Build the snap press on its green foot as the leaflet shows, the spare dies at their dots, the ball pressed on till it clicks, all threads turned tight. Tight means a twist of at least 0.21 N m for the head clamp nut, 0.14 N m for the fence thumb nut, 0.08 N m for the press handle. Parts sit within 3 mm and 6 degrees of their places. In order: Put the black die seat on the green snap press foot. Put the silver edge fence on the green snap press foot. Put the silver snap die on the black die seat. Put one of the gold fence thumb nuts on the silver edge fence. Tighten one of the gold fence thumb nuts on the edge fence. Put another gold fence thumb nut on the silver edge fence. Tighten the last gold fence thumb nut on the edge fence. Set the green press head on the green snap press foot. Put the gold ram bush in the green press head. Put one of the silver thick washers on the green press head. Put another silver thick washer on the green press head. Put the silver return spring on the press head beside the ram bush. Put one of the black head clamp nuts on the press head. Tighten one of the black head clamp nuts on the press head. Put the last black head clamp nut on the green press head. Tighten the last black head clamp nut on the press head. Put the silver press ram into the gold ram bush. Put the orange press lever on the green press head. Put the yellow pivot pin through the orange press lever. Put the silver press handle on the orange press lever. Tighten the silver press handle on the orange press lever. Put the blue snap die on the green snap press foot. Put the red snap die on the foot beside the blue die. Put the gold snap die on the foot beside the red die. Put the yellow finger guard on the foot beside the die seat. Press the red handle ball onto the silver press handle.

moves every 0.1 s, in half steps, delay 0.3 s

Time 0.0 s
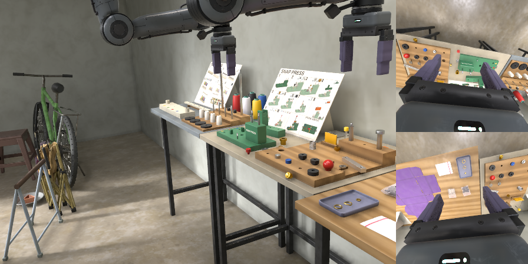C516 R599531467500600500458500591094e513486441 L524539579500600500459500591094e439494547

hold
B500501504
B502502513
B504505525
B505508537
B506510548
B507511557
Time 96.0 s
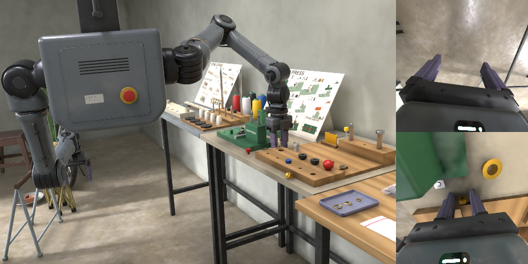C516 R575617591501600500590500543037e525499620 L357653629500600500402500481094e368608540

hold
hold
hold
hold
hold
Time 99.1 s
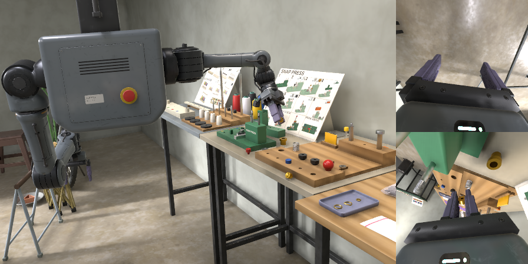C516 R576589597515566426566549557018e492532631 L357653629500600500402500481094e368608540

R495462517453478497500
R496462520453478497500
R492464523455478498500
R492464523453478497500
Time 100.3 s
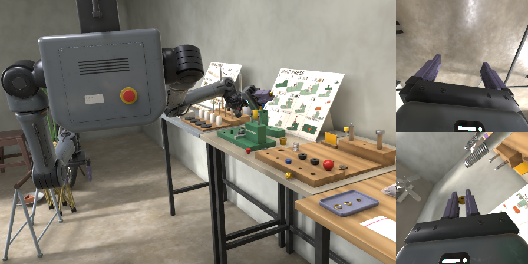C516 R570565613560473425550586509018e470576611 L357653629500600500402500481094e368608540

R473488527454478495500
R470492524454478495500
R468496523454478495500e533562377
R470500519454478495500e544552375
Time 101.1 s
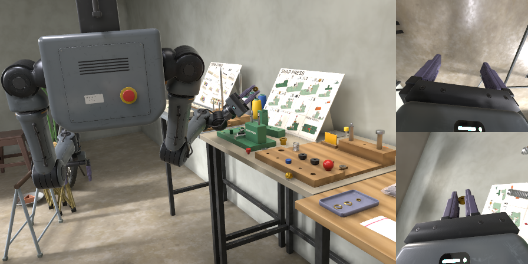C516 R557560624574434484560574468018e478608559 L357653629500600500402500481094e368608540

R473520508454476495500
R473526506454478495500
R474530504456478496500
R475534502456476496500
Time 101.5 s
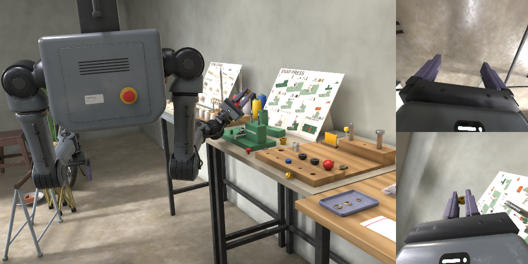C516 R550564627571433521568559456018e488609532 L357653629500600500402500481094e368608540

R478538501454476495500
R479542497454478495500
R480544496456478496500
R480548496455480498500
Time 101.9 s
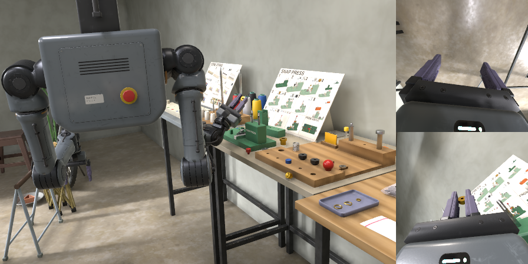C516 R544571627562444555578540452018e499602510 L357653629500600500402500481094e368608540

R481552494453480497500
R484554491456480496500
R489552491460482496500
R492548492465486495500
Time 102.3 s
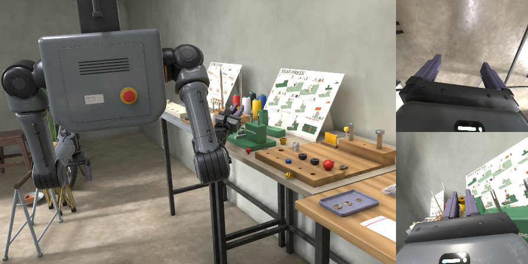C516 R540582626550467580587520455018e511589494 L357653629500600500402500481094e368608540

R497544492471490496500
R501538494478492499500
R502532496485494500500
R501522498492498499500
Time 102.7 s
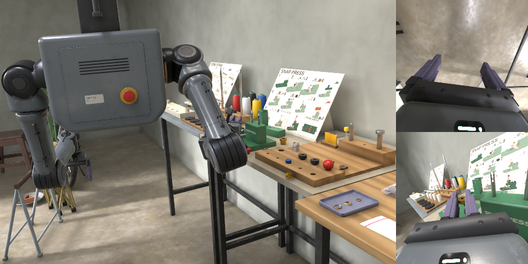C516 R537593624538491592592505462018e520579487 L357653629500600500402500481094e368608540

R500510500
R500504500
hold
R500500500
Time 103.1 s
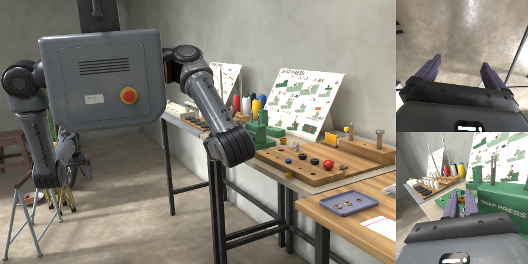C516 R538599623535500594594500465018e522577487 L357653629500600500402500481094e368608540

hold
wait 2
R498504499
R498510499500498500500
R498512499
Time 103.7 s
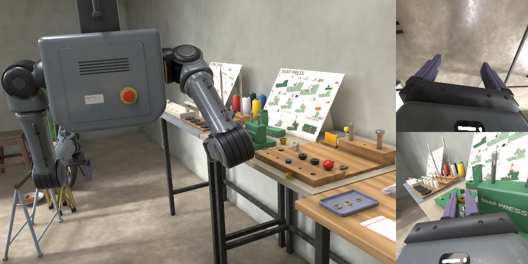C516 R538600623535500594594501465018e522577487 L357653629500600500402500481094e368608540

R498512499
R500512500
R500510500
R500508500
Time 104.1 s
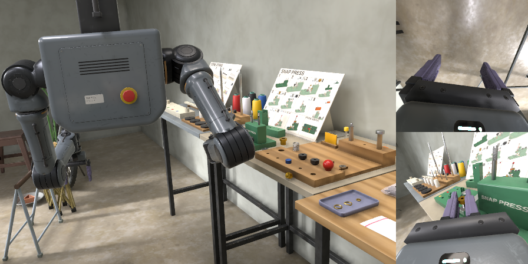C516 R537602623534500594594501466018e522578487 L357653629500600500402500481094e368608540

R500508500
hold
hold
R500500500500500500512
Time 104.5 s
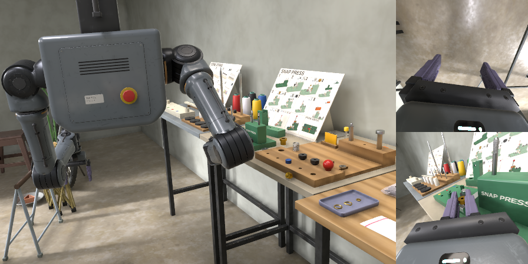C516 R537604623534500594594501466018e522578487 L357653629500600500402500481094e368608540

hold
hold
hold
R500498500
R500486500
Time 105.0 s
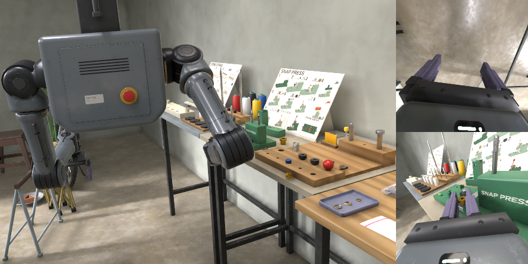C516 R537604623534500594594501466030e522578487 L357653629500600500402500481094e368608540

R500472500
R497466503508504501500
R495466507516508503500
R493464510522512505500
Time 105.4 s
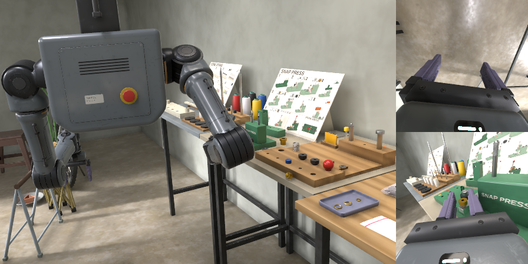C516 R537601623534500594594501466030e522577487 L357653629500600500402500481094e368608540

R496458514526514505500
R506452516531518505500
R515448520537522505500
R520448524541526505500
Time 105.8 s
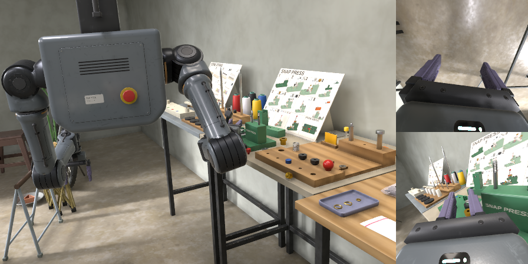C516 R536593625542486590591510459030e515584490 L357653629500600500402500481094e368608540

R525450527541530505500
R531456525540532504500
R535460524540532504500
R538464523540532504500
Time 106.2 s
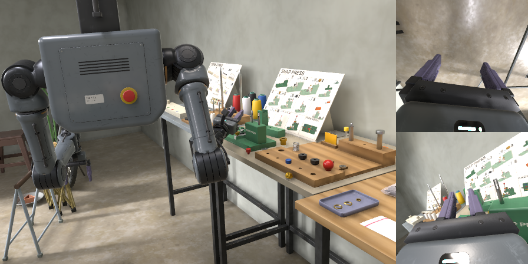C516 R541581630559464572580528447030e502599505 L357653629500600500402500481094e368608540

R540468522537532505500
R541474520536532507500
R542480519538534508500
R541484516537534510500
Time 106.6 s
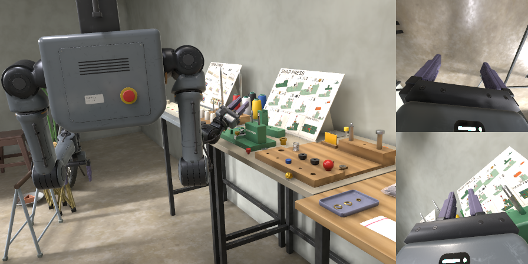C516 R549573635575449542565547441030e490609531 L357653629500600500402500481094e368608540

R540486513536534512500
R537492510536532514500
R534496508535532515500
R531500505536532518500
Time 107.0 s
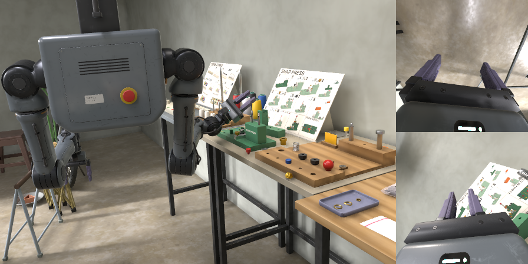C516 R558569639585448505545568443030e480608562 L357653629500600500402500481094e368608540

R527502503537530521500e463422628
R522506501536528523500e458408619
R516512498536528523500e461394612
R511516496535526524500e469388600
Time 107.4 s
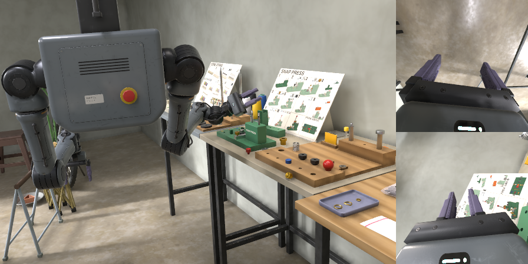C516 R565569640588462471523587456030e472595591 L357653629500600500402500481094e368608540

R506518496537524525500e480384585
R501522494538522528500e489388569
R495524491538520528500e498400558
R491524490538520528500e499402546
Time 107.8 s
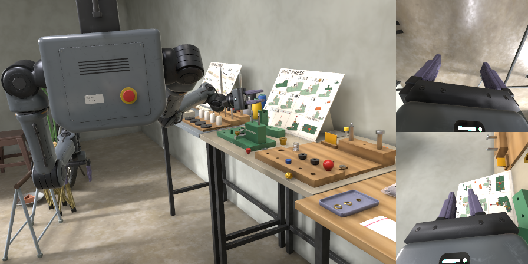C516 R568572640584490447500598480030e465570613 L357653629500600500402500481094e368608540

R487526490537520530500e503402538
R483528490537520530500e504404530
R480528491535520529500e510414522
R476528489535518529500e508426517
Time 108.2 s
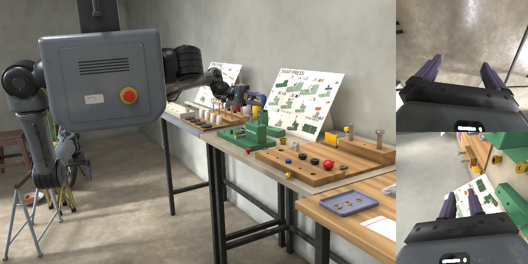C516 R566578638573524436478597511030e465548624 L357653629500600500402500481094e368608540

R474530489537518530500e507428510
R470530489537518530500e505424509
R467530490537518530500
R465530489537518530500
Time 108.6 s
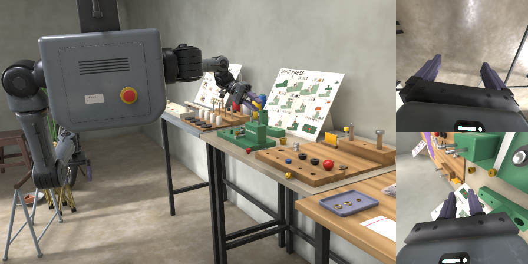C516 R561584635555556438461583541030e466531627 L357653629500600500402500481094e368608540

R462530487538518528500
R458528486540518529500e500438496
R453528482541516527500e504434491
R454526480538514523500
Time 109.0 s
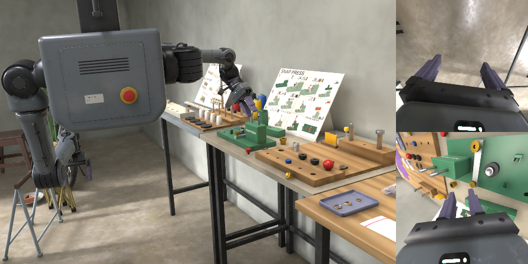C516 R553591633532582453453557567030e467518628 L357653629500600500402500481094e368608540

R455526478537512521500
R460524476531510518500
R467522475527508514500
R476520474524508511500e512474497
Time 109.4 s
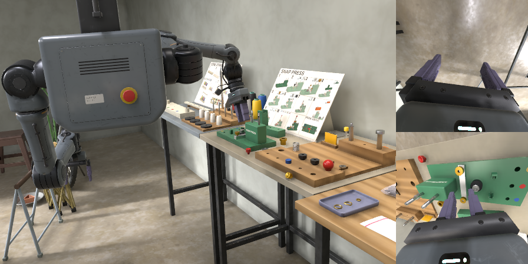C516 R543597629511597478454525585030e467508626 L357653629500600500402500481094e368608540

R483520475521506507500e519462496
R491522481514504504500
R498522486507502503500
R501522494
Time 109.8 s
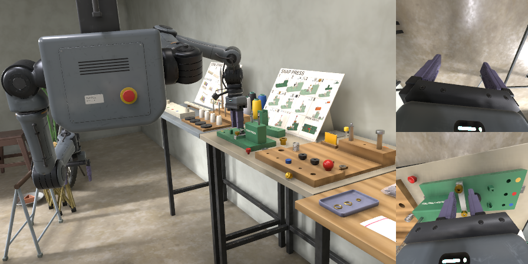C516 R537602623502600496457504590030e469502625 L357653629500600500402500481094e368608540

R500518500502500501469
R500510500
hold
hold
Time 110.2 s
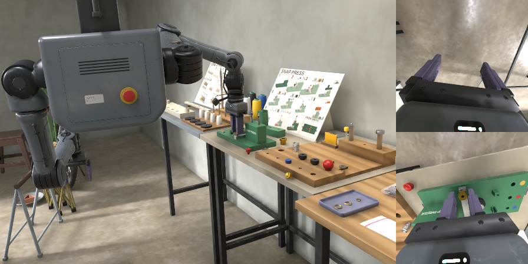C516 R537607621500600500458500591030e471504626 L357653629500600500402500481094e368608540

hold
R501500498
hold
hold
R501500498500524500500
